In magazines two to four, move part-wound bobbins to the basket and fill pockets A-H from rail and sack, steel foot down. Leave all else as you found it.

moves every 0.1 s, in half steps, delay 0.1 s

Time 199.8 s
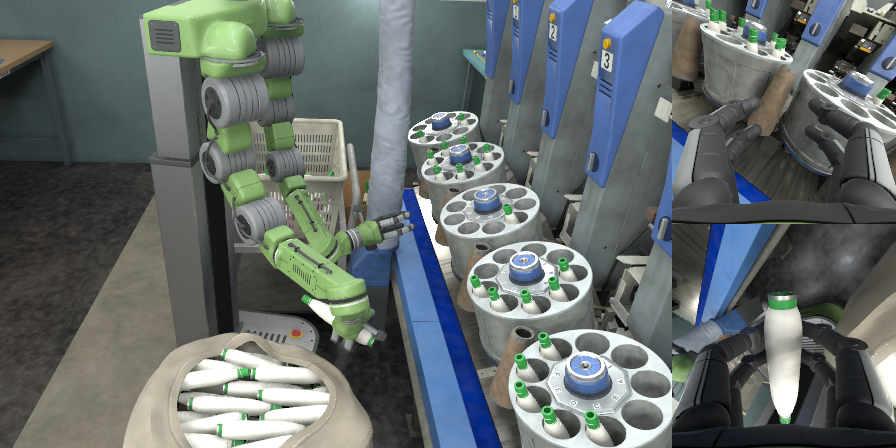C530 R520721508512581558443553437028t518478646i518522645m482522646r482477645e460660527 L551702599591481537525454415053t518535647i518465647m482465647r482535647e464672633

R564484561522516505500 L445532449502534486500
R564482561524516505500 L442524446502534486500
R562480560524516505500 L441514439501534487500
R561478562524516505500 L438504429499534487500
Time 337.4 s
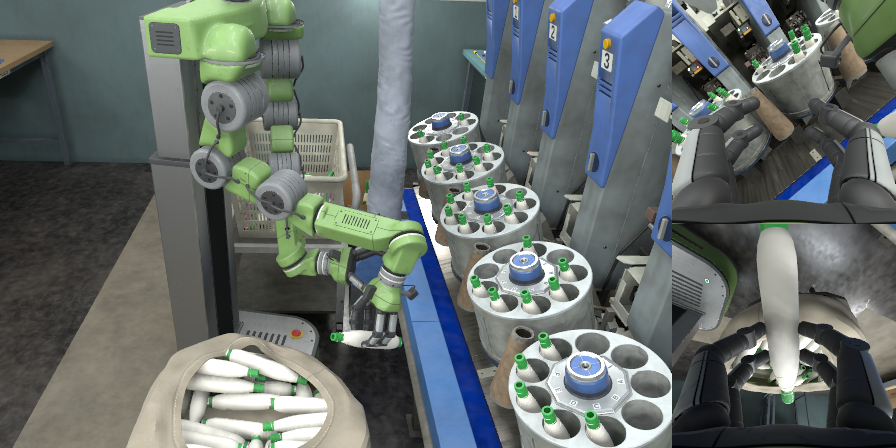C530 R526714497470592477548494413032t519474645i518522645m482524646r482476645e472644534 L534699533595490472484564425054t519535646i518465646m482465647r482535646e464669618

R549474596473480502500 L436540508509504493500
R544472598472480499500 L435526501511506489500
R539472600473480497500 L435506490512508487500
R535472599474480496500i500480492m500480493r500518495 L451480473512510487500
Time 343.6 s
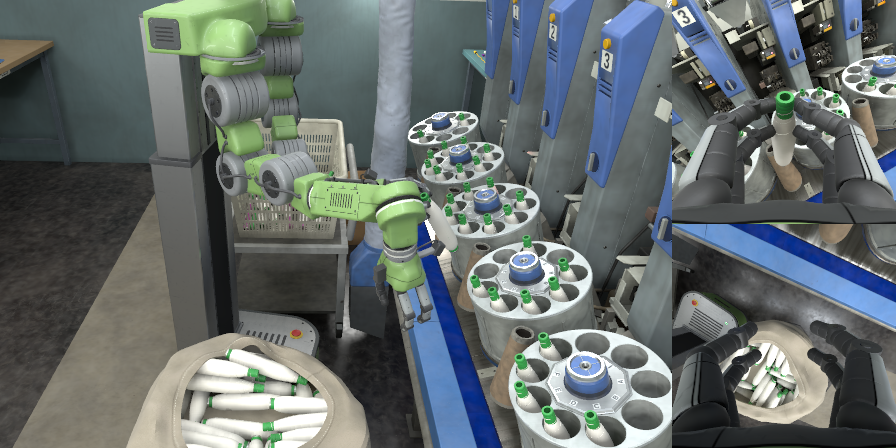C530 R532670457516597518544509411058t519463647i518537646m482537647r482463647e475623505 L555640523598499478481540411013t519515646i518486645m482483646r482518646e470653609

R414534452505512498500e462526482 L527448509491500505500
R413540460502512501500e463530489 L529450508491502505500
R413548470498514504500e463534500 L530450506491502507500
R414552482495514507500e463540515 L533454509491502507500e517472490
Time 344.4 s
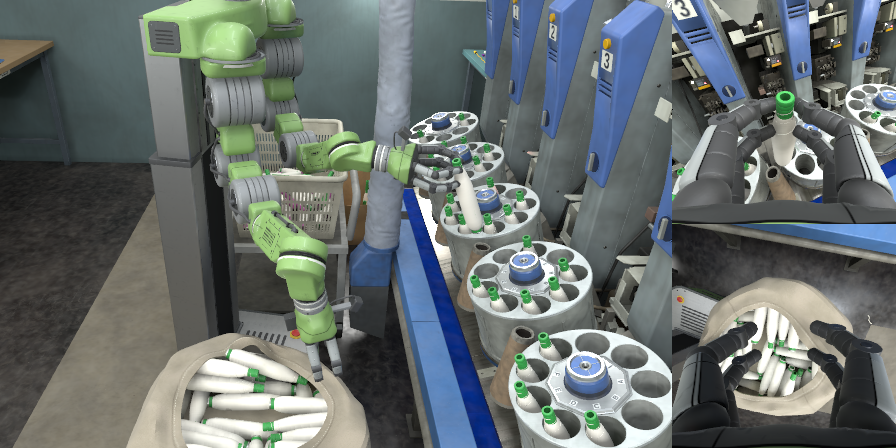C530 R494692447513599510521507402058t519463647i518537646m482537647r482463647e457639513 L571622524597506475474524406013t519515646i518486645m482483646r482518646e478646605

R414538545489522515500 L550486505488504508500
R423522561489524517500 L552496506488506508500
R436508571491522518500 L550502505489506506500
R462502549495514513500 L530502506
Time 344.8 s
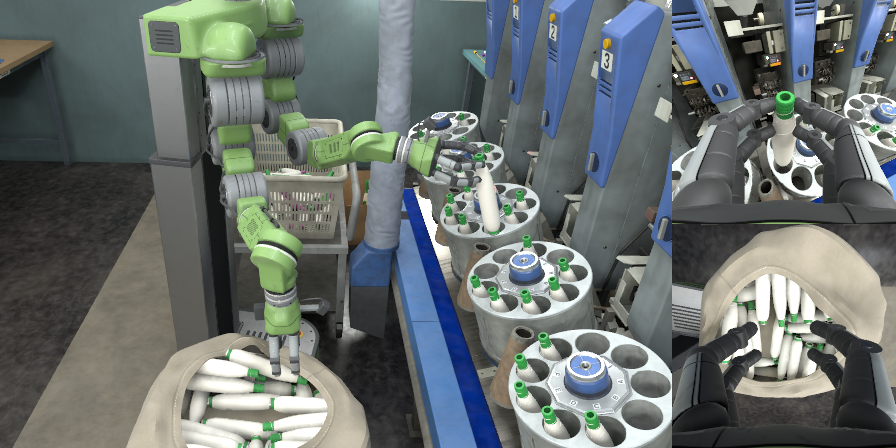C530 R477697459503600500503500400058t519463647i518537646m482537647r482463647e450643532 L583621525595509471470514406013t519515646i518486645m482483646r482518646e484643603

hold
R499500502 L498500499500500500500
hold
R495504507501500498500 L499506502
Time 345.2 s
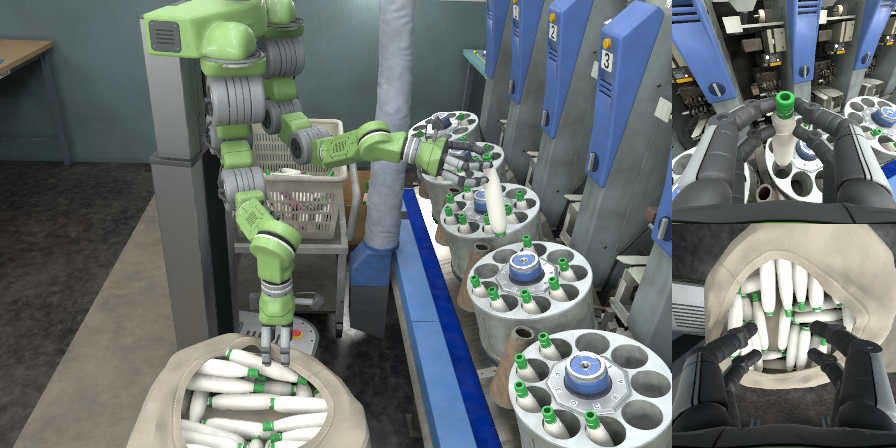C530 R476697461500600500501500400058t519463647i518537646m482537647r482463647e449643534 L584621525595509471470513406013t519515646i518486645m482483646r482518646e484643603

R476524527499502491500e488528530 L510538506499500502500e499502502
R458550545501504483500 L521568507
R462572545501504477500 L526576506
R477584536501504477500 L526572504
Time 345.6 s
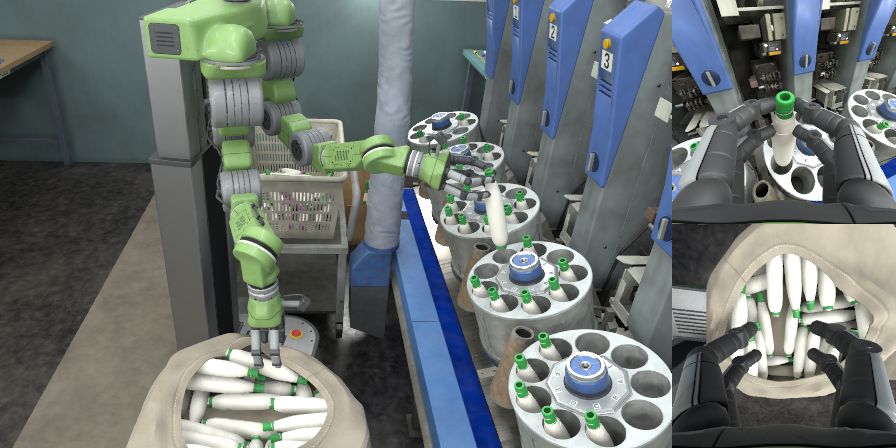C530 R469708469512599500499500400058t519463647i518537646m482537647r482463647e446649544 L588633525595510471470512406013t519515646i518486645m482483646r482518646e485646605

R491592527499504480500 L525576502
R503592519501504483500 L527580503
R511590511500502485500 L529582503
R517584507499502487500 L526584504
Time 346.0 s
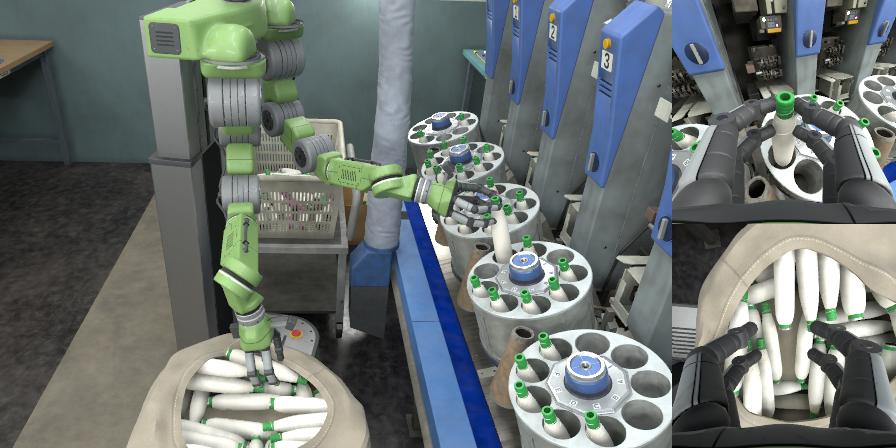C530 R470728473525597500496501400058t519463647i518537646m482537647r482463647e445656548 L595651525595510471470513406013t519515646i518486645m482483646r482518646e488651604

R517570505499502491500 L526580504
R514554503498502495500 L524570504
R508530501 L518558503
R502508501 L514544503
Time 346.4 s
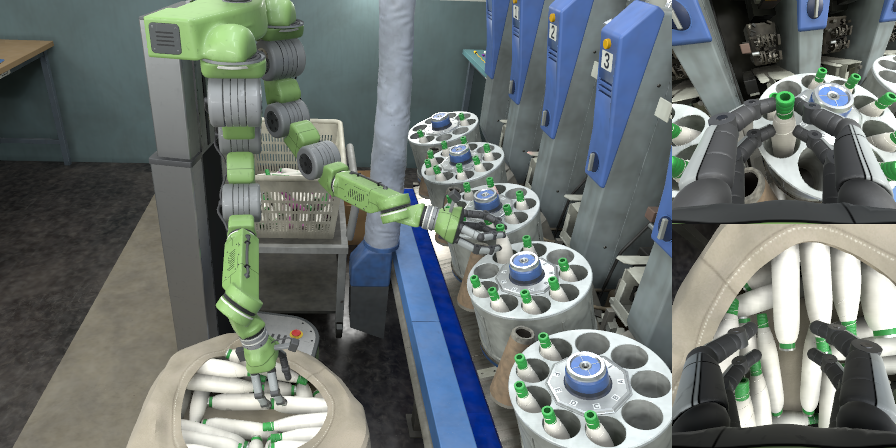C530 R474741473530595499495501400058t519463647i518537646m482537647r482463647e445660547 L600667526595510471470513406013t519515646i518486645m482483646r482518646e491654603

L507524505
hold
hold
hold
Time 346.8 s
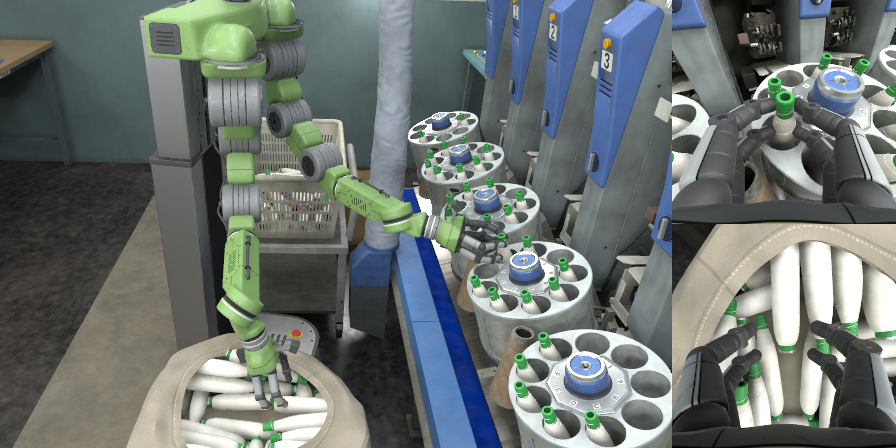C530 R474741473530595499495501400058t519463647i518537646m482537647r482463647e445660547 L601671526595510471470513406013t519515646i518486645m482483646r482518646e492655603

hold
hold
R511530500t500505500i500495500m500495500r500505500 Lt500493497i500509496m500512496r500488496
R522560500499498497500 Lt500501500i500501500m500501500r500499500
R520556499t500505500i500495500m500495500r500505500 Li500499500m500499500r500501500
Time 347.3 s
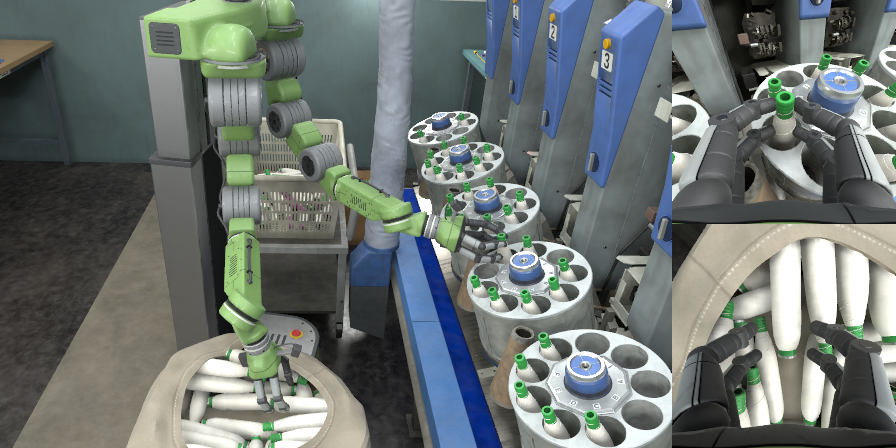C530 R476747473530595499496501400051t519467647i518534646m482534647r482466647e445662545 L601671526595510471470513406014t519515646i518485645m482482647r482519646e492655603

R511538500t500501500i500499500m500499500r500501500 Lt500502500i500499500m500499500r500501500
R506518500t500506498i500494499m500491498r500508498 Lt500501500i500498500m500498500r500502500
R502504501t500512497i500486497m500483496r500516496 Lt500502500i500498500m500498500r500502500
Rt500516496i500481495m500478494r500521494 Lt500507500i500492500m500493499r500507499
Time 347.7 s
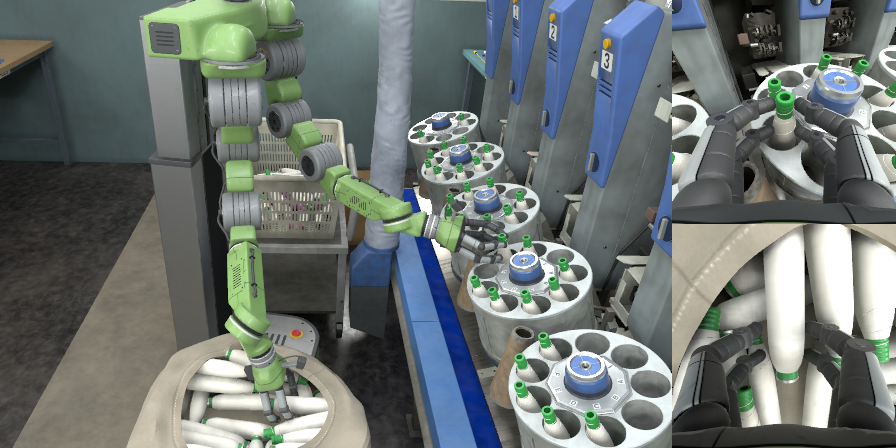C530 R478752473531595499496500400037t519473645i518527645m482525645r482474645e446663544 L601671526595510471470512406019t519518646i518483645m482480647r482521647e492655603

Rt500497501i500503501m500504501r500496501 Li500492501m500494500r500505500
Rt500494502i500506502r500489503 Lt500506500i500493501m500495500r500503500
Rt500494502i500507503m500515504r500486504 Li500496501
Rt500497501i500507502m500507501r500494501
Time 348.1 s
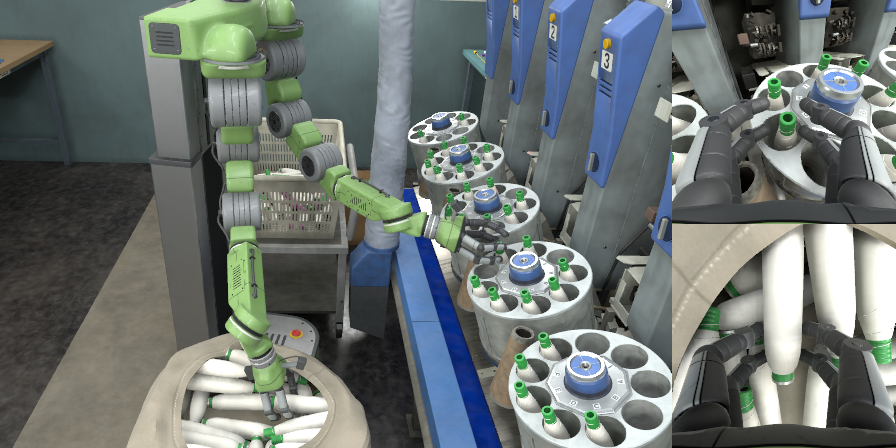C530 R478753473531595499496500400041t519470647i518527646m482528646r482471646e446664544 L601671526595510471470513406034t519525646i518475646m482475647r482526646e492655603

Rt499500500m500502500r500499500
Rt500506500i500496500m500493500r500506500 Li500499500
Rt500512500i500494500m500488500r500511500
Rr500511500
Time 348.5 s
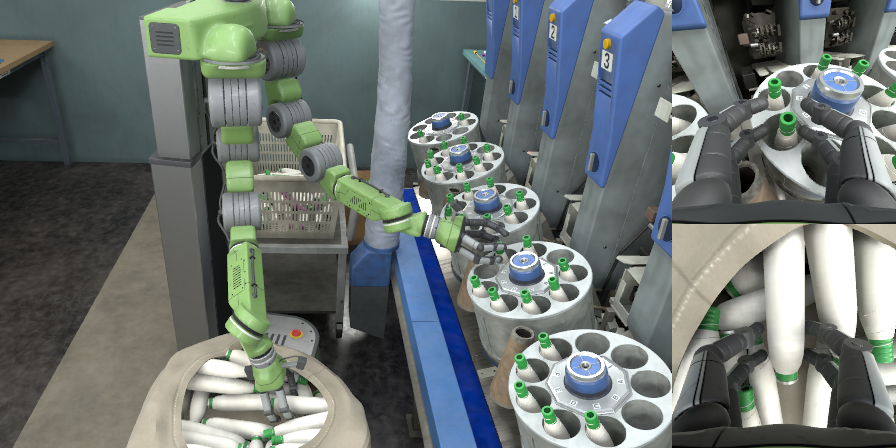C530 R478752473531595499496500400036t518475647i518526647m482525647r482475647e446664544 L601671526595510471470513406035t519525646i518474647m482474647r482526646e492655603

Rt500503500i500497500m500494500r500505500
Rt500504498i500493498m500497499r500503499
Rt500511496i500483495m500488496r500511496
Rt500518493i500474490m500480491r500520491
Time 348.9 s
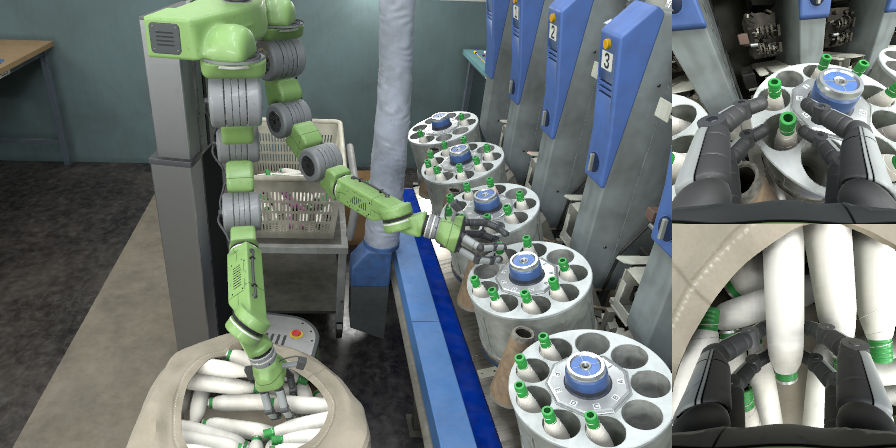C530 R478753473531595499496500400032t518478647i518525647m482517646r482483646e446664543 L601671526595510471470513406036t519525646i518474647m482474647r482526646e492655603

Rt500521492i500471488m500478489r500522490
Rt500521491i500472488m500484492r500516493
Rt500518494i500475491m500490496r500509497
Rt500516494i500477492m500492497r500507498
Rt500515495i500478493m500493498r500506498
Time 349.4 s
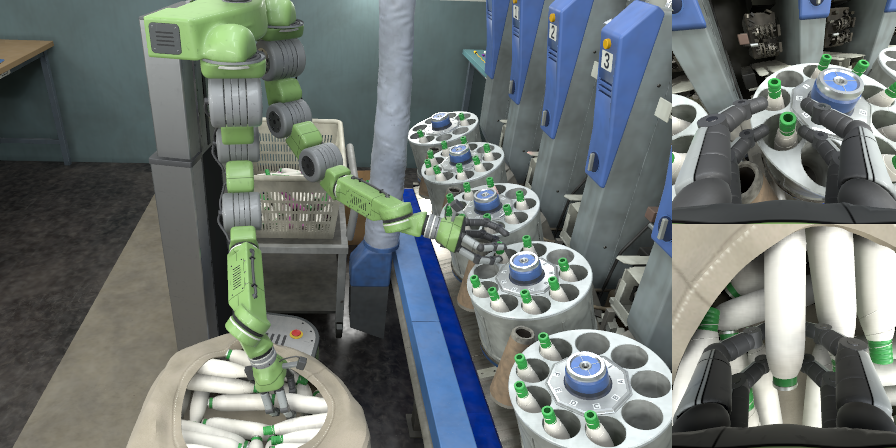C530 R478753473531595499496500400024t518481646i518522646m482506641r482495641e446664543 L601671526595510471470513406036t519525646i518474647m482474647r482526646e492655603

Rt500513496i500480494m500495498r500504499
Rt500507498i500489497m500497499r500502499
Rt500501500i500499500m500499500r500501500
Rt500500499i500501500m500501500r500500499
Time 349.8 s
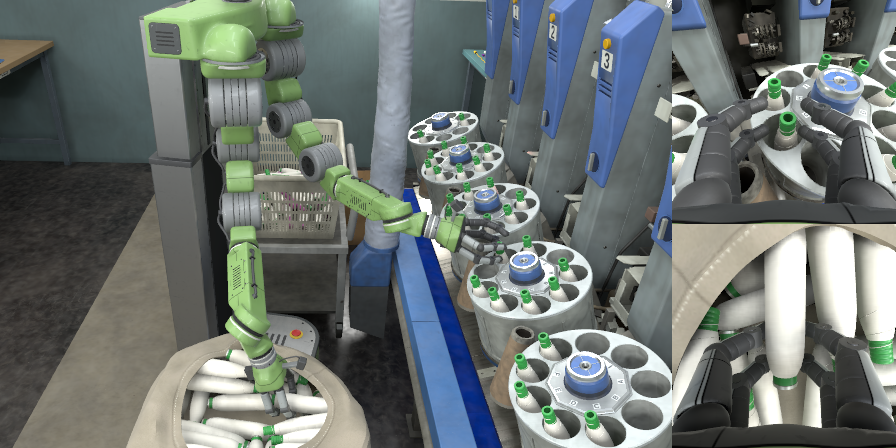C530 R478753473531595499496500400026t518480647i518523646m482507643r482494642e446664543 L601671526595510471470513406036t519525646i518474647m482474647r482526646e492655603

Rt500499500i500501500r500499500
Rt500498499i500501499m500502499r500498499
Rt500498500i500502500m500503500r500497500
Rt500492500i500509500m500514502r500485502
Rt500490500i500513500m500518503r500481504
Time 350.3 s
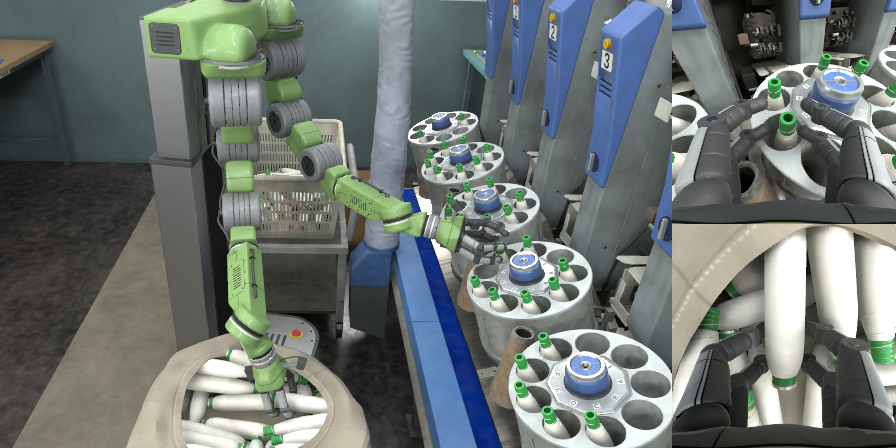C530 R478753473531595499496500400031t518478646i518524646m482510642r482491642e446664544 L601671526595510471470513406036t519525646i518474647m482474647r482526646e492655603

Rt500492500i500514500m500517503r500482504
Rt500497500i500512500m500511502
Ri500509500m500506502r500494501
hold
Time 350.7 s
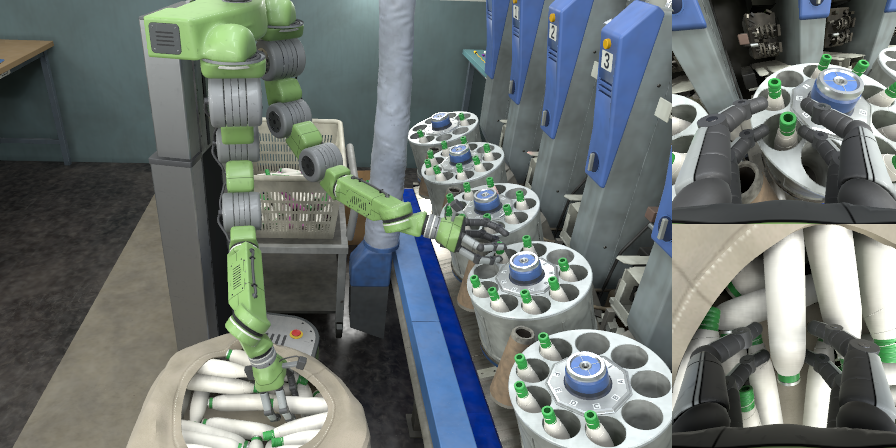C530 R478753473531595499496500400051t518469646i518536646m482528646r482472646e446664544 L601671526595510471470513406036t519525646i518474647m482474647r482526646e492655603

R498496499
R496488500i500503500m500501500
R495482502
R493480501i500500501
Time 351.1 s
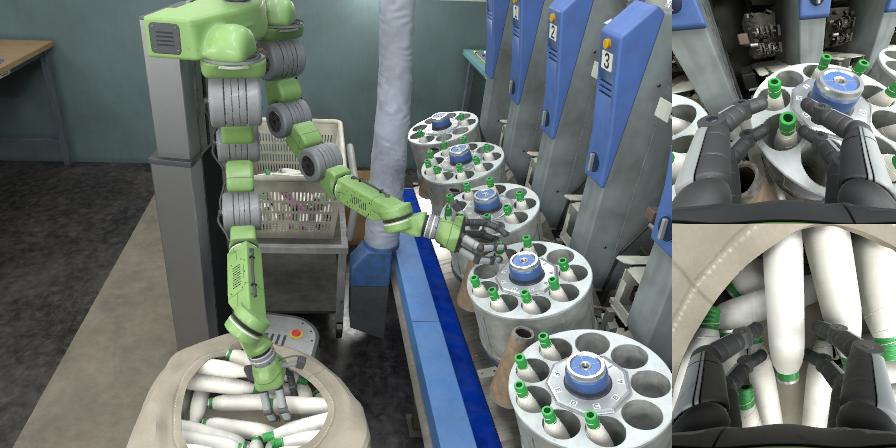C530 R477751473531595499496500400054t518469646i518539646m482530647r482471646e446663544 L601671526595510471470513406036t519525646i518474647m482474647r482526646e492655603

R493484501i500497500r500499500
Ri500493500
R499498502i500492500
Ri500493500
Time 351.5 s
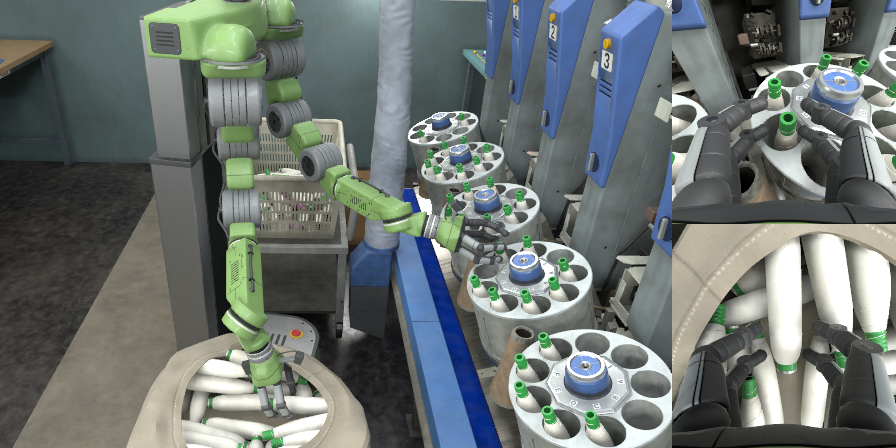C530 R477749473531595499496500400051t518469646i518536646m482530647r482470646e446662545 L601671526595510471470513406036t519525646i518474647m482474647r482526646e492655603

hold
Rt500502500i500499500m500498500r500501500
Rt500507500i500494500m500492500r500507500
Rt500512500i500489500m500488500r500511500
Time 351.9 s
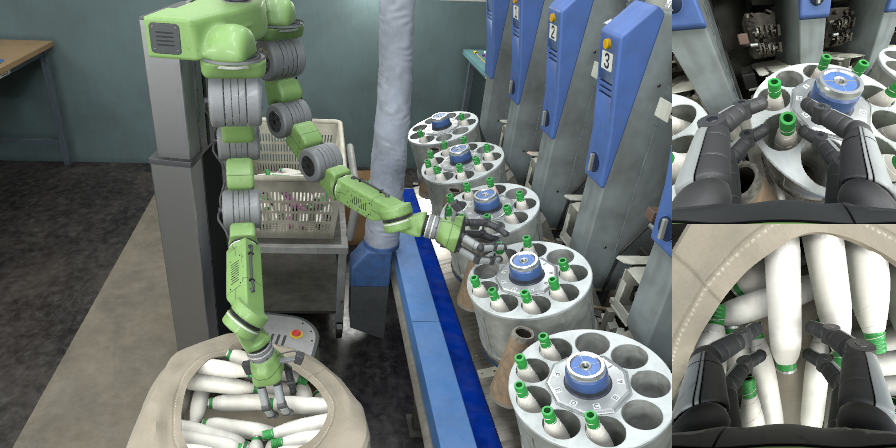C530 R477749473531595499496500400045t518470646i518531646m482530647r482470646e446662545 L601671526595510471470513406036t519525646i518474647m482474647r482526646e492655603

Ri500488500r500511500
Rt500501500i500495500m500495500r500504500
Rt500503499i500496499m500495499r500503500
Rt500511496i500486495m500485494r500513495
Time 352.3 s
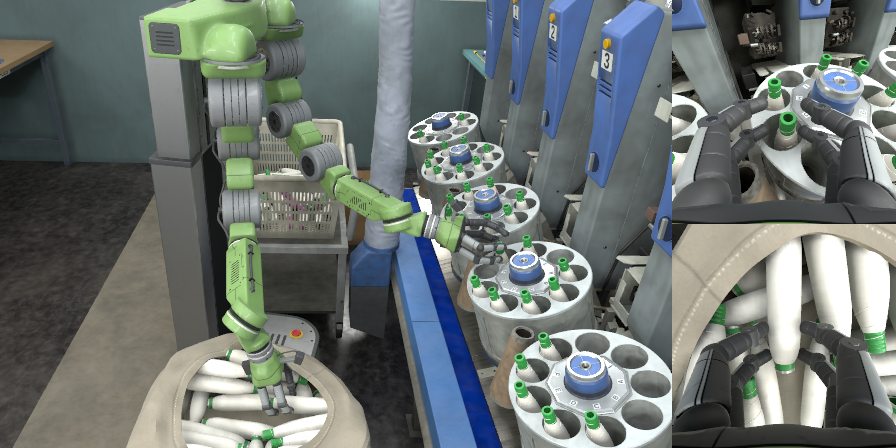C530 R477748473531595499496500400033t519476647i518525647m482523647r482477647e446662545 L601671526595510471470513406036t519525646i518474647m482474647r482526646e492655603

R497498501499500502500t500518493i500476491m500476490r500523491 L497496501t500503501i500497500m500497500r500503500
R490476502499500513500t500521492i500473489m500473488r500526489 L493484501t500509501i500492500m500492500r500508500
R481452503501500524500 L488468502t500509500i500491500m500491500r500509500
R475440503501500529500t500519493 L486462503
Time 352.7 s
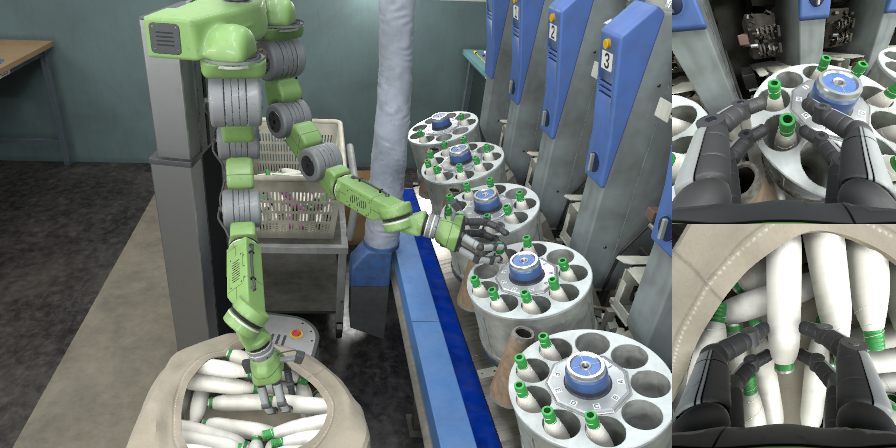C530 R475745473524597499496500400029t519478646i518523646m482521646r482479646e445660546 L601669526595510471470513406045t519531647i518470647m482470647r482530647e491654603

R473438502501500529500 L484460502
R475436503502500527500 L480460502495502502500
R478438502503500525500 L473460502490504502500
R475440503502500520500 L465464505488506504500
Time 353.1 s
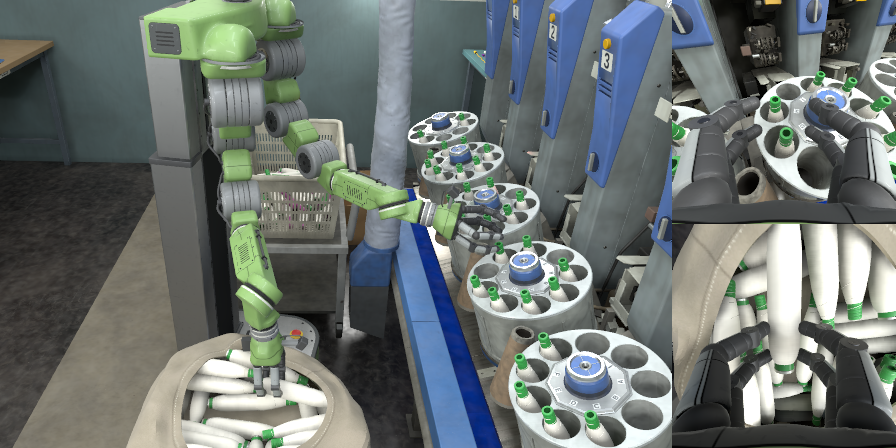C530 R469732473504600500496500400029t519478646i518523646m482521646r482479646e445656546 L597660526595511469468510406054t519535646i518465647m482465647r482535646e488653605

R471440503501500518500 L463470506487506505500
R462446504 L460480507487506505500
R455454503 L460488507487508505500
R453456504503498499500 L461498506486508507500
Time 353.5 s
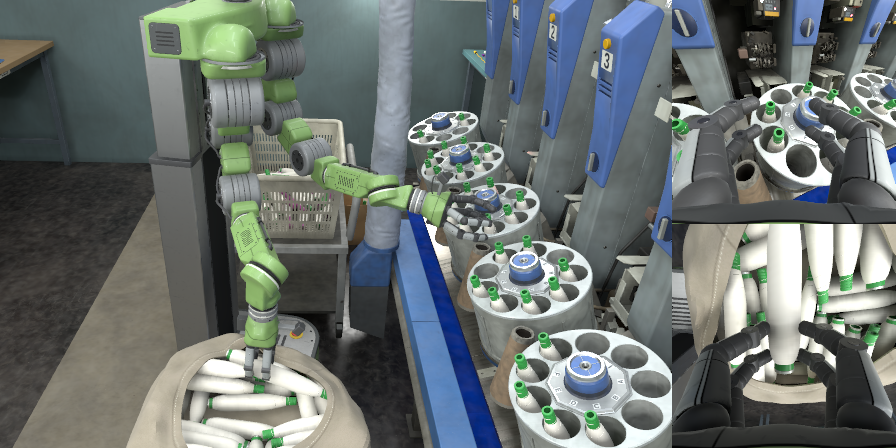C530 R461720474493600501496500400029t519478646i518523646m482521646r482479646e444652548 L588655527592511464464499407054t519535646i518465647m482465647r482535646e482654611

R455456505506494496500 L462504504486508507500
R475474507513488490500 L464510504488508508500
R501496507518482483500 L464514503488508508500
R527516509521478481500 L465518501488508508500
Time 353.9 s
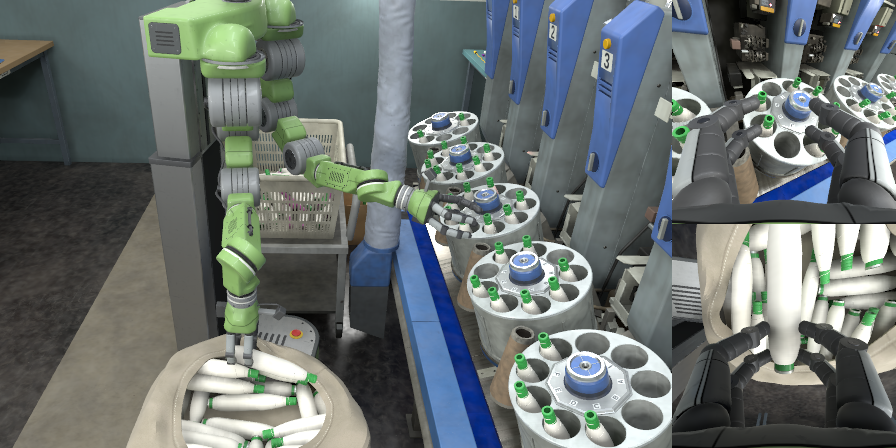C530 R455713475499600507503507400029t519478646i518523646m482521646r482479646e445649546 L580657527589513457458488410054t519535646i518465647m482465647r482535646e478656616

R545528512520478478500 L465518501488506508500
R557532515518480477500 L464520503489506511500
R562528517519480475500 L464522503491508511500
R562522517518480473500 L462520502491508511500
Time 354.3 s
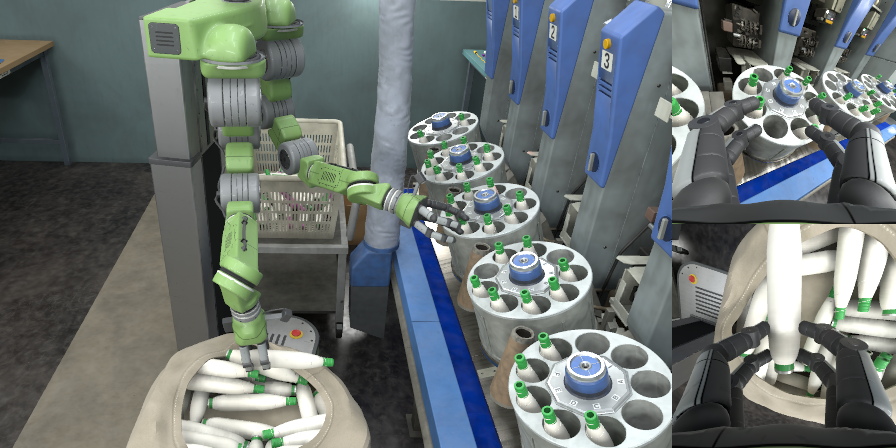C530 R466719478512597523521520404029t519478646i518523646m482521646r482479646e447650538 L573661527586516451455477414054t519535646i518465647m482465647r482535646e474658621

R564518518518482473500 L460522503490506513500
R567512517518482473500 L460520503490506513500
R567508517516482472500 L462520502491506511500
R566502519517482470500 L461520501491506511500
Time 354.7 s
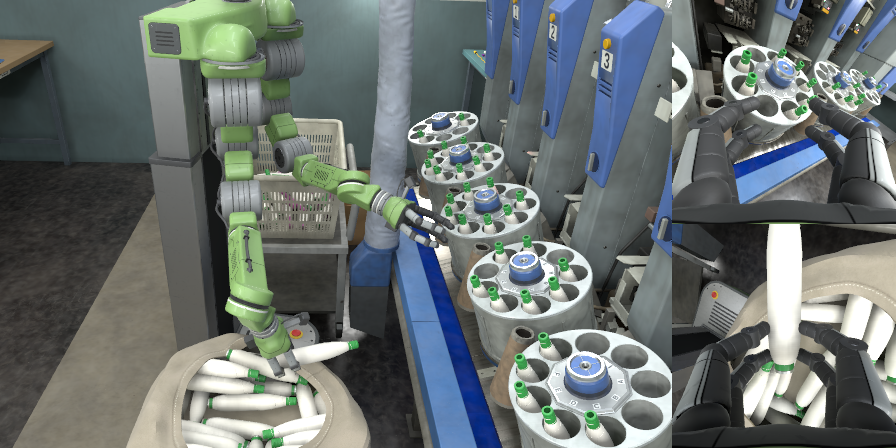C530 R481723482526588539540527412029t519478646i518523646m482521646r482479646e449651530 L564666527581521446454467418054t519535646i518465647m482465647r482535646e470660625

R565500520519482471500 L458522502492506514500
R565496520516482472500 L457520504492506514500
R567492521516484472500 L459520505492506514500
R567488521519484471500 L460518503492508514500
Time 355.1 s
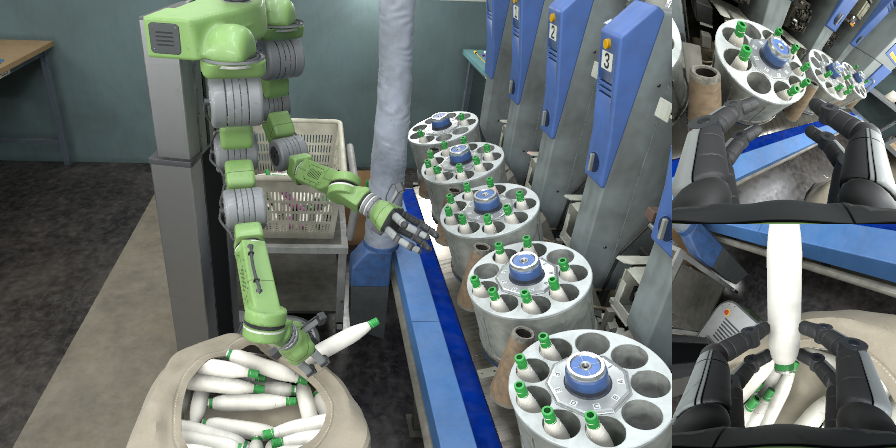C530 R496723486537576554557527423029t519478646i518523646m482521646r482479646e452651521 L555671527576525441454457422054t519535646i518465647m482465647r482535646e466660630

R566486523519482471500 L458520502492506514500
R565486525516482472500 L458520502493506512500
R565484525516484472500 L457520504493506512500
R564480524517484470500 L456518506492506514500
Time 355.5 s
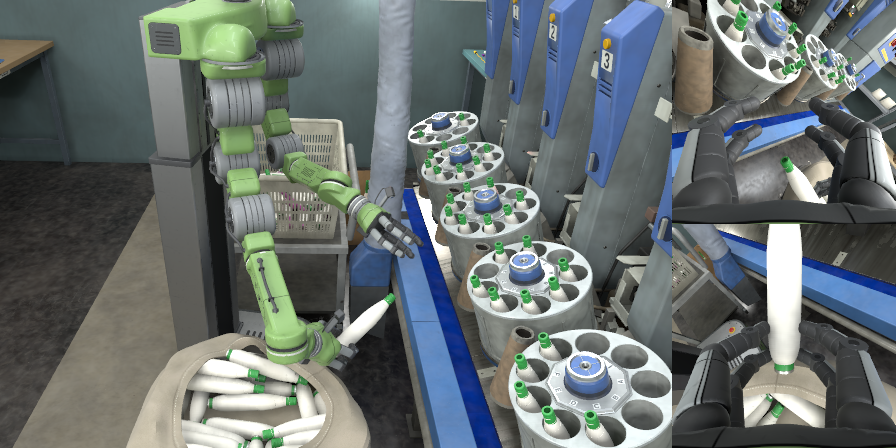C530 R511720491543559568572523435029t519478646i518523646m482521646r482479646e459651512 L546676527571530436455448427054t519535646i518465647m482465647r482535646e463661635

R565478527517484470500 L456518506494506515500
R564476529518484473500 L457518504494506515500
R560476527517484475500 L459518505494506515500
R538484518509490482500 L472510504
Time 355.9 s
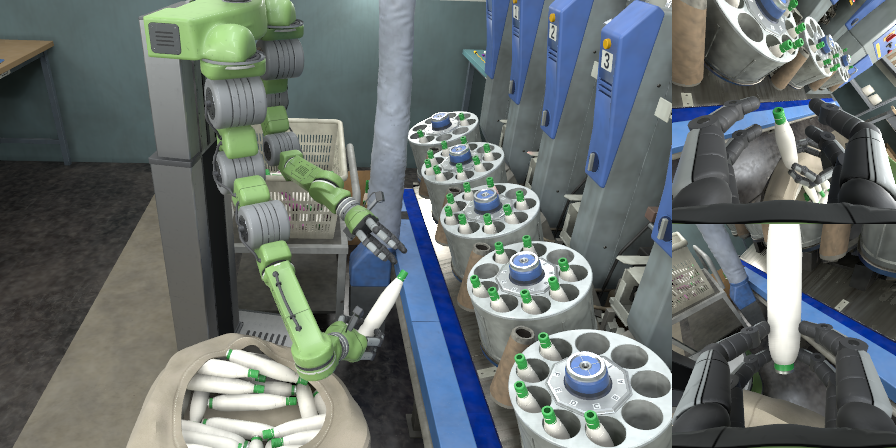C530 R526714497544540581584514448029t519478646i518523646m482521646r482479646e468650503 L536681528564534431459440432054t519535646i518465647m482465647r482535646e460661640

R512492507503498493500
R498496504501500498500
hold
L500500500499500502500t500498500i500502500m500502500r500498500
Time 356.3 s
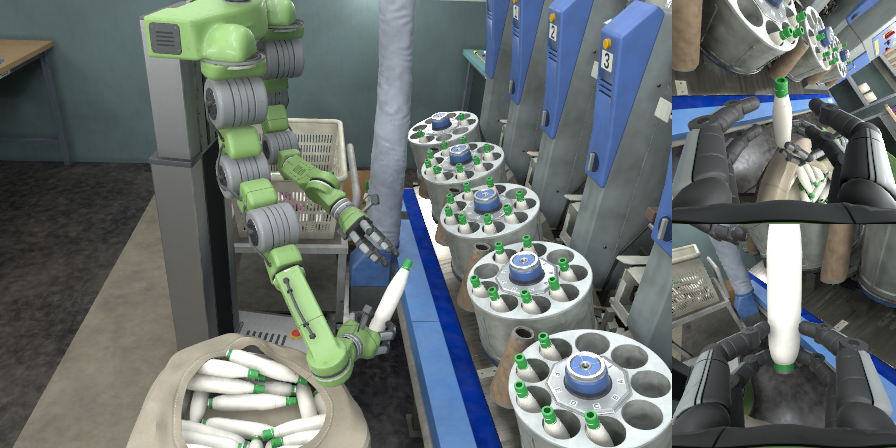C530 R529713499543535583586511451029t519478646i518523646m482521646r482479646e469650502 L534682528563535430459438433054t519535646i518465647m482465647r482535646e460661641

L517508485498500504500t500493500i500508500m500508500r500492500
L535518469497500503500t500488500i500512500m500512500r500488500
L544522462496500505500t500489500i500512500m500512500r500488500
L541522463498500506500t500489500i500512500m500512500r500488500
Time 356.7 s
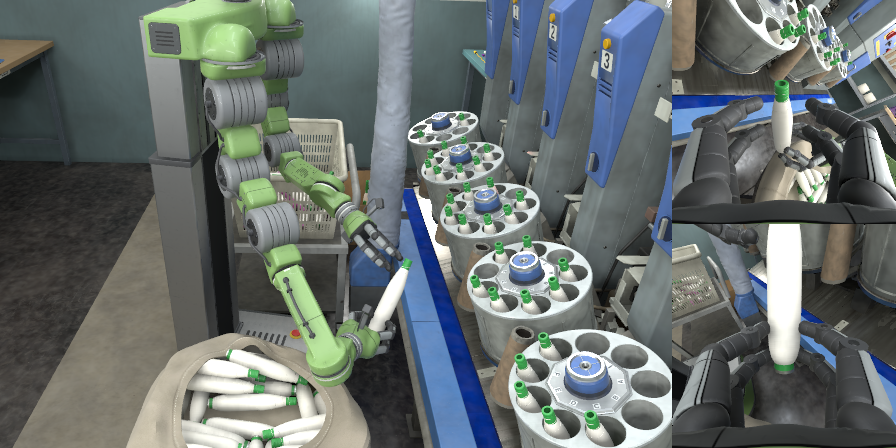C530 R529713499543535583586511451029t519478646i518523646m482521646r482479646e469650502 L539685523562535430461436434037t519526646i518473647m482473647r482527646e464661633

L526512478t500492500
L507502494t500496499i500507498m500507498r500494498
Rt499518493i501473489m501474489r501526489 Lt500496498i500507497m500508497r500492497
hold
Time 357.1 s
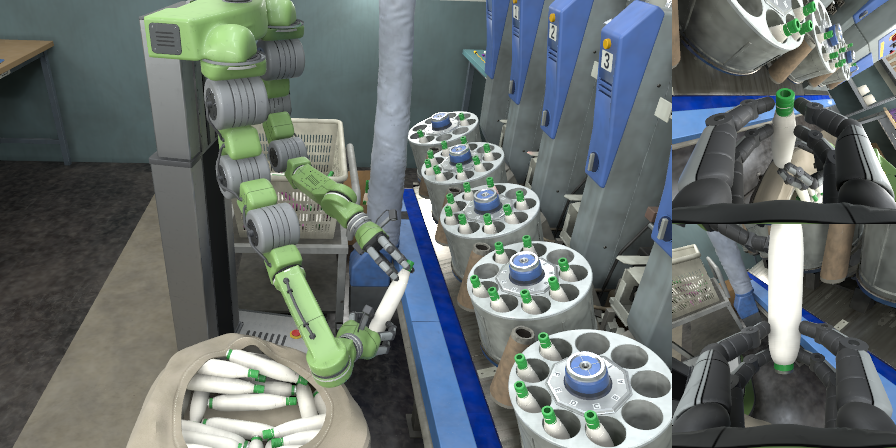C530 R529713498543535583586511450029t519479646i518523646m482521646r482479646e469650503 L544687519561536430462435434018t519517646i518483646m482481647r482520646e466661630

hold
Lm500508498
Rt500514495i501478492m501479492r501521492 Lt500497499i500505498m500509497r500491497
R499498502t500506499i500491498m500492498r500508498 Lt500496499i500506498m500510496r500490497
